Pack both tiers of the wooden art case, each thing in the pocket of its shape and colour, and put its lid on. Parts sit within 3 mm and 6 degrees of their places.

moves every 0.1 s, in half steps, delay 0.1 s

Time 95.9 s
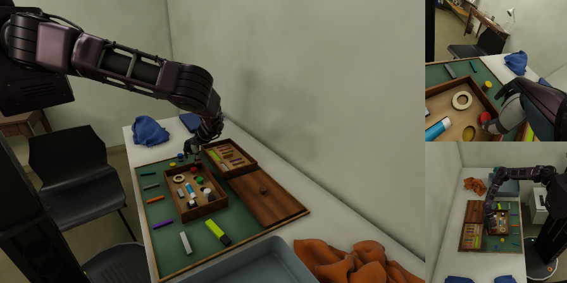C529 R468615427489599490435501576029t512510605i513568606m506536562r492534556l482533550e483528367

R448500595494540511500e491506565
R450510591495538509500
R454530584495536509500
R457544574496532507500
R468546553499524506500
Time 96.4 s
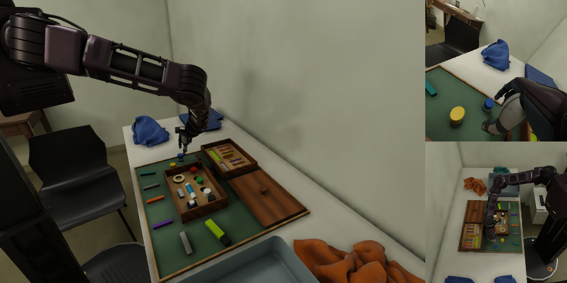C529 R456620449477597490462501593029t512510605i513568606m506536562r492534556l482533550e478533385

R481534533501514503500
R492518511
R496506503501502498500
hold
hold
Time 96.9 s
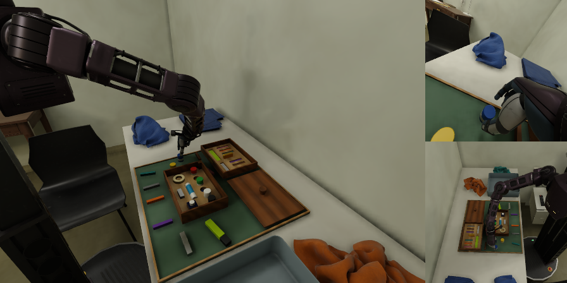C529 R454625454475597492469500595029t512510605i513568606m506536562r492534556l482533550e475538388

R497516501t500502500i499498500
R497530501t500505500i499495500
R496532500i500495500
R497520501t500505500i500495500
R497510501t500505500i500494500
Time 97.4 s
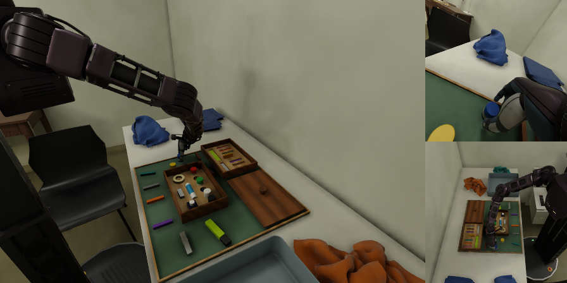C529 R454631454475597491469500595022t513515605i512563606m506536562r492534556l482533550e471543389

Ri500494500
R498500499t500505500i500494500
Rt500505500i500494500
Rt500505500i500494500
Rt500503499i501496499
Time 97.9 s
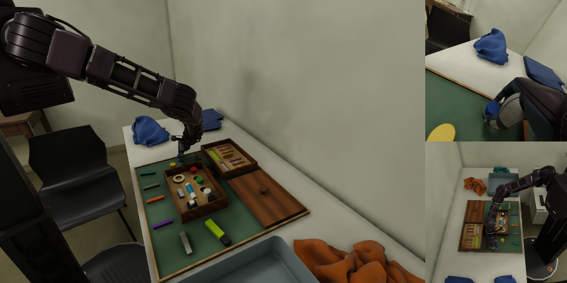C529 R454631454476597492469500595014t513520605i512557606m506536562r492534556l482533550e471544389

Rt501508498i502491497m500500499r500500499l500500499
Rt501513496i502487495m500500497r500500497l500500498
Rt501515496i502486496l501500498
R498492499m500500497l501500498
R498478499m500500497r500500498l501500498
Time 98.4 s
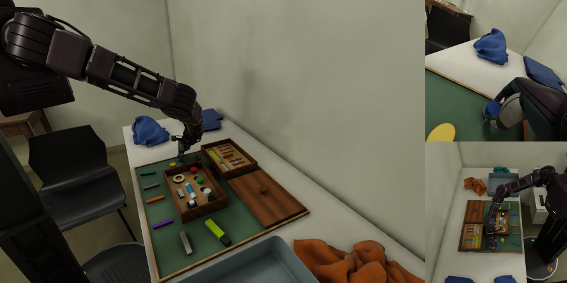C529 R454631454476597492469500595012t513521604i513555605m506536559r492534553l483533548e471543388

R504456493500502500500r500500498
R508430480500508500500m500500497r500500498l500500498e544430476
R522420457500514500500e552416453
R535426433500522500500m500500497r500500498l500500498e550418431
R542450416501528503500e537436416
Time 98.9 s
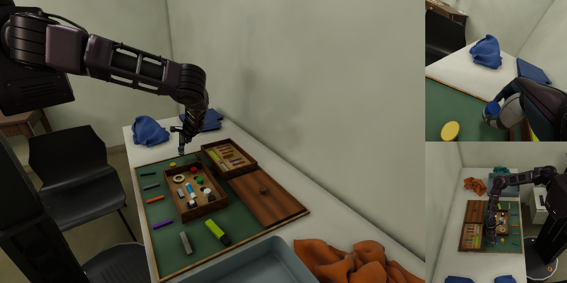C529 R458616446476597494478500597012t512521604i513555606m506536555r492534550l482533545e482527380

R547472405501532503500e526454407
R551490403499532502500t502514497m500501499r500501498l500501499e513476405
R551498403498534499500e504488398
R553500403500534500500e495492393
R551500403500534500500e488496394
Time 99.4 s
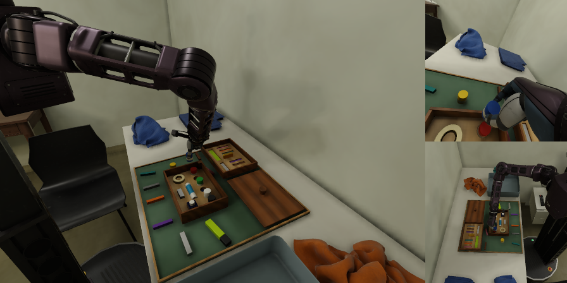C529 R470612424474597501504500600013t513521605i513555606m506537553r492534548l482534544e485520360

R550500404500532500500e480498397
R547500410500530500500
R540504424500526500500
R530512443498520499500
R517530468498512499500
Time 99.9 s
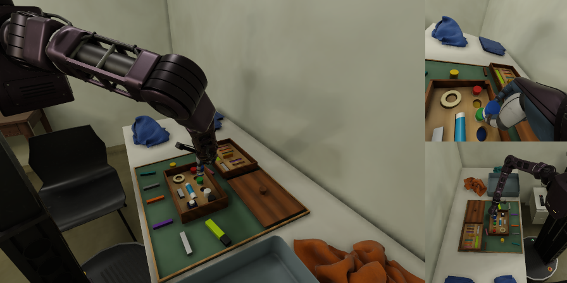C529 R483613401475597508531500595013t513521605i513555606m506537553r492534548l482534544e479521334

R507554490
R499562497
R497552501
R497532501
hold
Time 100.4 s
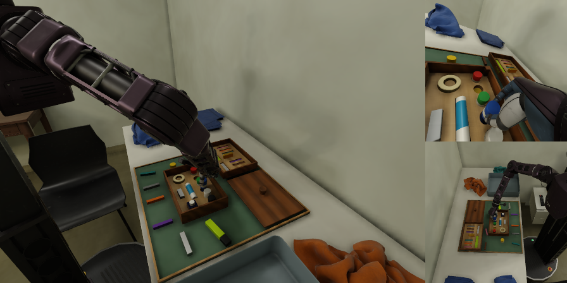C529 R485625399475597508533500595013t513521605i513555606m506537553r492534548l482534544e476531333

hold
hold
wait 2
R498498504
hold
hold
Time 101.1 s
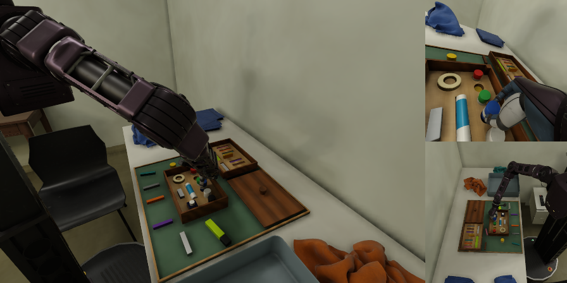C529 R485626400476597509533500594013t513521605i513555606m506537553r492534548l482534544e475533333

hold
R497500501
R498502499
R498506499
R498508499
R497510501
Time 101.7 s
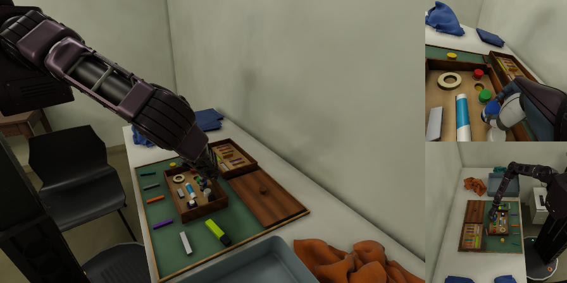C529 R485627399476597509533500594013t513521605i513555606m506537553r492534548l482534544e475534334

R497510501
R497510501
R497510501
R499508502
hold
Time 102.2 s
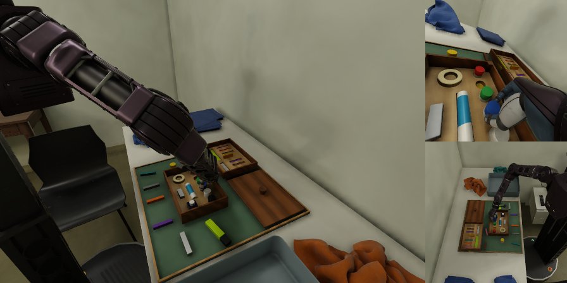C529 R484630399476597509533500594013t513521605i513555606m506537553r492534548l482534544e473537334

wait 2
R499498502t501507498i501493498
R499496502t500499500i500499500
Rt500498500i500502500
Rt500496500i500504500
Rt500492500i500510500m500500502r500500502l500500501
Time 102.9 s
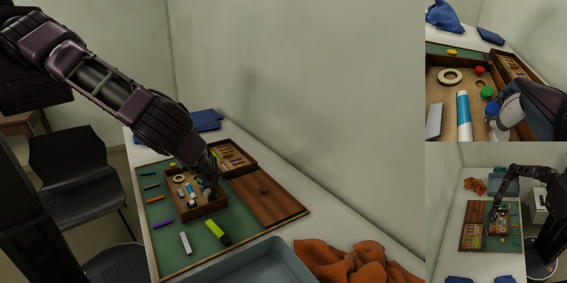C529 R485630399476597509533500594016t513519605i513557606m506537553r492534548l482534544e473537334

Rt500493500m500500505l500499503
Rt500497500i500505500r500499505
Rm499500505r500500503l501498503
R499496502t500498500i500503500m499500504r500500502l501499502
R497484501m500499504r500500502
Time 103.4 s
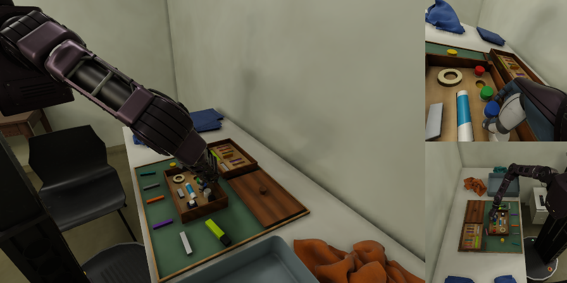C529 R485630399476597509533500594026t513513605i513565606m505537559r492534552l482532547e474537334

R496468503l500500501
R490452511m500500501l500500501
R479448523500498500500r500500502
R458462541501496503500l500500501
R440480559501494503500
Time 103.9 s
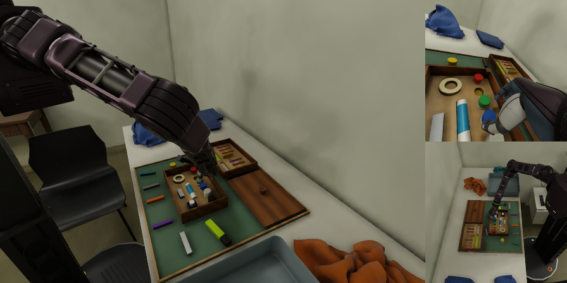C529 R483621401476597509532500595029t513511605i513568606m505537562r492534554l482532549e477528334

R425492574499492502500l500501501
R421496578498492499500
R419500577498490499500
R419500577498490499500
R420500575500492500500
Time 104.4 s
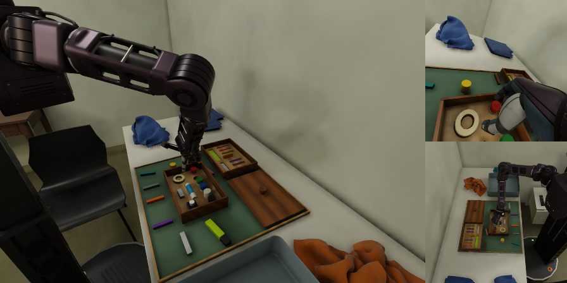C529 R465619418475596507526500596029t513510605i513568606m505537562r492534555l482533550e485522358

R425502569500492500500
R442510555
R460520538500496500500
R479528518
R493530505
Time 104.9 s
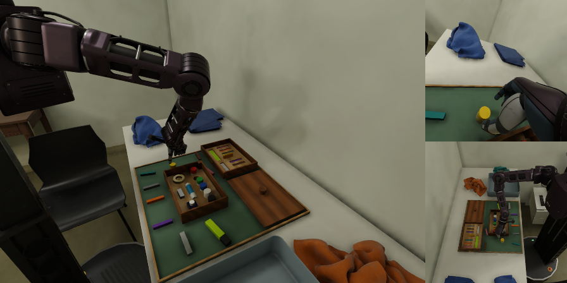C529 R449621434474596506521500598029t513510605i513568606m505537562r492534555l482533550e482525379

R497520501
hold
hold
hold
R498498499
R498502499t500505500i500495500
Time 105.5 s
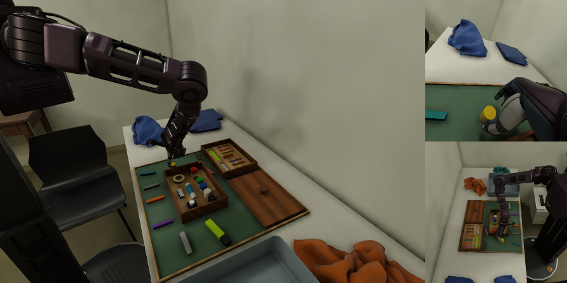C529 R448625435474596506521500598029t513510605i513568606m505537562r492534555l482533550e481529380

R498516499498500499500
R497528501498498499500t500505500i500495500
R499528502t500505500i500493500
R500518500t500504500
R498508499t500504500i500493500
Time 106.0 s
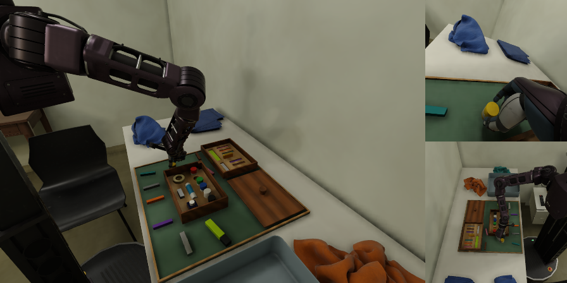C529 R448630435474597505520500598019t513517605i513561606m505537562r492534555l482533550e479532381

Rt500505500i500493500
R497500501t500505500i500493500
Rt500502499i500496499
Rt500507498i501491497m500500499r500500499l500500499
Rt501513497i502487496m500500497r500500497l500500498
Rt501515496i502486495l501500498
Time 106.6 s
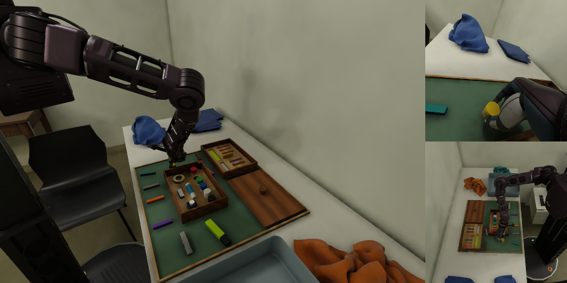C529 R448631434474597505520500598014t513519605i513554606m505537562r492534555l482533549e479533380

Rt501516496m500500497l501500498
Ri502486495m500500497r500500498l501500498
Rr500500498l500500498
Rt501514497m500500497r500500498l500500498
R498500499i502486496r500500498l500500498
hold
Rt501515496m500500498r499500498l500501498
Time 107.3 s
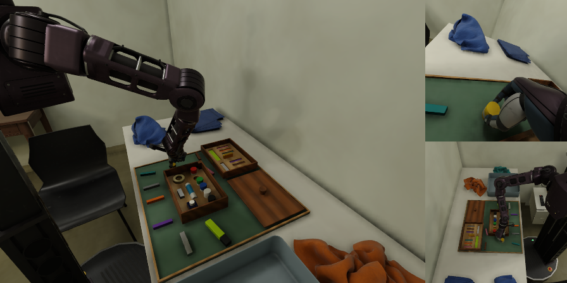C529 R448631434474597505520500598013t513520605i513554605m505537556r492533550l482533545e479534380

hold
hold
R497488501m500501498r500501499l500501499
R498472499
R500446500
R502428496
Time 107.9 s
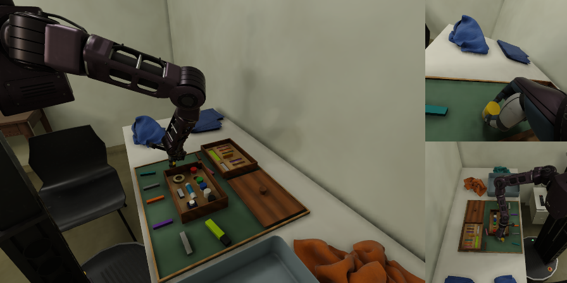C529 R448628434474597505520500598013t513520604i512555606m505538553r492534548l482535543e480531380

R515424488500504500500
R533436476500506500500r500501499
R555458463500508500500e519460433
R571478451500510500500e513478419
R581492445500510500500e506492411
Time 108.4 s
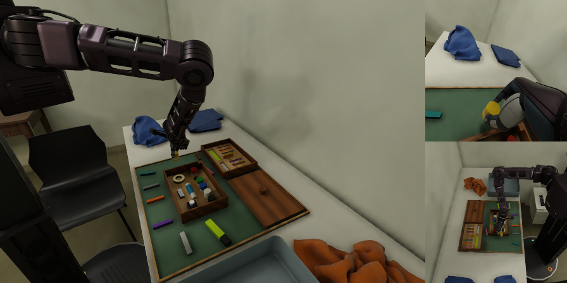C529 R457612429475597506524500597013t513521604i512555606m505538552r492535547l482535543e486516369

R581500445500512500500e501496412
R571512451500510500500e494514425
R555526463501508498500e489528443
R534546477499506497500e485546463
R517560489e482562479
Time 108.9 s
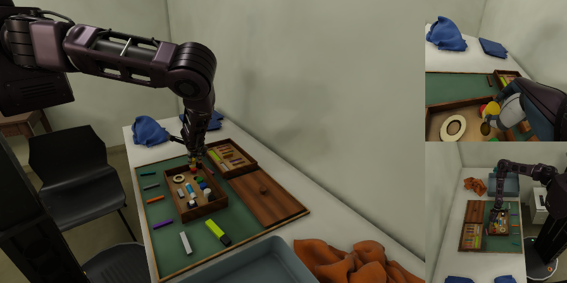C529 R475615417476597509532499595013t513521604i512555606m505538552r492535547l482535543e485521353

R505554496e483558489
R501538498e487542495
R498518499
R497506501
hold
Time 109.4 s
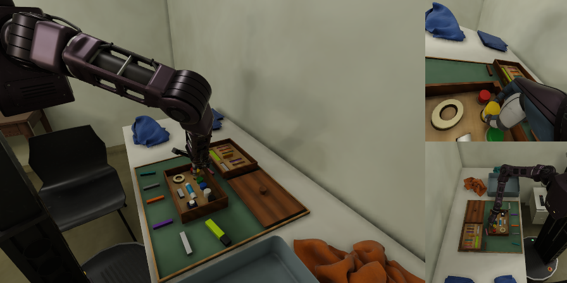C529 R477626416476597508533500594013t513521604i512555606m505538552r492535547l482535543e482529352

hold
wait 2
R495500502501500503500
R495504502
R497508501
R497510501
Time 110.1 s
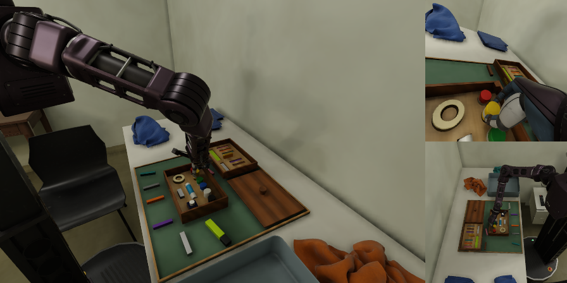C529 R476626416475596509533500594013t513521604i512555606m505538552r492535547l482535543e481531351

R497510501
R497510501
R496510503
R497508501
hold
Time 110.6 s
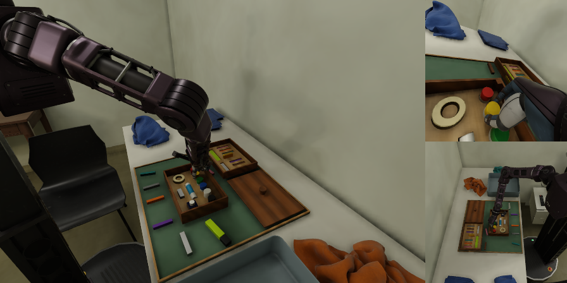C529 R476629416475596509533500594013t513521604i512555606m505538552r492535547l482535543e480534351

hold
hold
Rt500511498i502488497r500501500
R497496501t500504499i501496499
Rt500499500i500501500r500499500
R499498502t500497500i499503500r500499500
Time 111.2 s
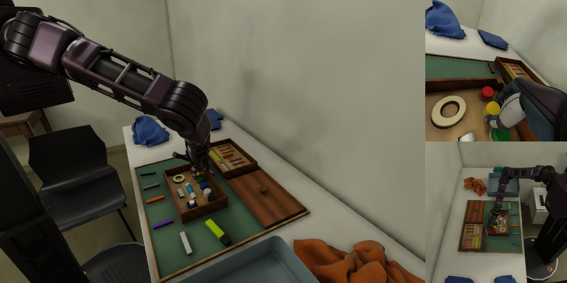C529 R476629416475596509533500594014t513520605i513555606m505538552r492536547l482535543e480534351

Rt501495500i500505500
Rt500491500i500511499m500499504r500500503l500500502
Rt500495500i500508500m500498506r500499503l500499503
Rt500498500i500504500m500499507r500499506l500498505
R497494501t500495500i500506500m500500505l500499503
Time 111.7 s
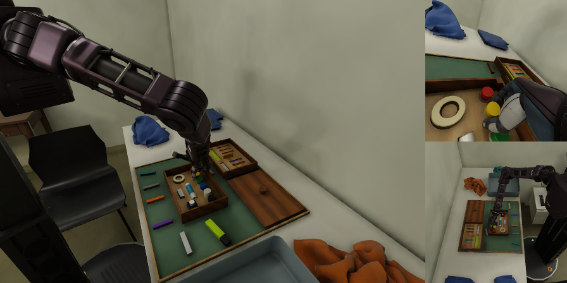C529 R476629416475596509533500594026t513512605i512566606m505536557r492534550l482534545e480534351

R497484501t500487500i500514500m500500504l500500503
R499466502r500500502
R501444507500502500500m500500502
R507434513499506502500r500500502l501499502
R519444524500514504500
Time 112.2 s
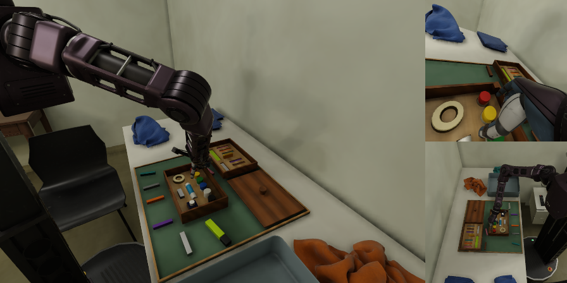C529 R476623416475596509534500594045t513500605i512579606m505536562r492534554l482534549e483527352

R533464536502522505500
R545484548504530509500
R553494559504534509500
R555500563505538507500
R555500563505538507500
